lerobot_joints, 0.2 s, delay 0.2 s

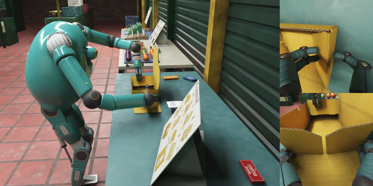R joints 38 40 -29 76 115 -64 2, 485 -100 796, 4 93 -37, 100 -3 3, 126, tips 0 -94 132, 12 87 137, -12 84 139. L joints 63 54 -54 107 75 -75 -31, 461 122 834, 8 -29 -95, 4 96 -29, 33, tips 0 25 129, 12 -26 129, -12 -25 129. Torso joints 463. Base. Camera 348 -1523 1410, 6 92 -37, 100 -7 -1
{"right_j1.pos": 38.3, "right_j2.pos": 39.6, "right_j3.pos": -29.1, "right_j4.pos": 75.7, "right_j5.pos": 115.3, "right_j6.pos": -63.8, "right_j7.pos": 1.6, "right_grip.pos": 100, "right_thumb_x.pos": 0.0, "right_thumb_y.pos": -94.2, "right_thumb_z.pos": 131.8, "right_index_x.pos": 11.5, "right_index_y.pos": 87.2, "right_index_z.pos": 137.1, "right_middle_x.pos": -11.5, "right_middle_y.pos": 84.4, "right_middle_z.pos": 139.4, "left_j1.pos": 62.9, "left_j2.pos": 54.1, "left_j3.pos": -54.0, "left_j4.pos": 106.8, "left_j5.pos": 74.9, "left_j6.pos": -74.6, "left_j7.pos": -31.1, "left_grip.pos": 26, "left_thumb_x.pos": 0.0, "left_thumb_y.pos": 24.9, "left_thumb_z.pos": 128.6, "left_index_x.pos": 11.5, "left_index_y.pos": -25.9, "left_index_z.pos": 129.3, "left_middle_x.pos": -11.5, "left_middle_y.pos": -24.7, "left_middle_z.pos": 129.4, "t1.pos": 463.3, "forward.pos": 0.0, "left.pos": 0.0, "turn_left.pos": 0.0}

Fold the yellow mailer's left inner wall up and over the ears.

{"right_j1.pos": 38.4, "right_j2.pos": 39.6, "right_j3.pos": -29.1, "right_j4.pos": 75.7, "right_j5.pos": 115.3, "right_j6.pos": -63.9, "right_j7.pos": 1.8, "right_grip.pos": 100, "right_thumb_x.pos": 0.0, "right_thumb_y.pos": -71.1, "right_thumb_z.pos": 143.5, "right_index_x.pos": 11.5, "right_index_y.pos": 81.8, "right_index_z.pos": 139.7, "right_middle_x.pos": -11.5, "right_middle_y.pos": 48.8, "right_middle_z.pos": 149.9, "left_j1.pos": 63.9, "left_j2.pos": 53.3, "left_j3.pos": -58.4, "left_j4.pos": 111.4, "left_j5.pos": 63.3, "left_j6.pos": -77.9, "left_j7.pos": -23.1, "left_grip.pos": 23, "left_thumb_x.pos": 0.0, "left_thumb_y.pos": 22.9, "left_thumb_z.pos": 128.6, "left_index_x.pos": 11.5, "left_index_y.pos": -22.4, "left_index_z.pos": 129.6, "left_middle_x.pos": -11.5, "left_middle_y.pos": -23.4, "left_middle_z.pos": 129.4, "t1.pos": 463.2, "forward.pos": 0.0, "left.pos": 0.0, "turn_left.pos": 0.0}
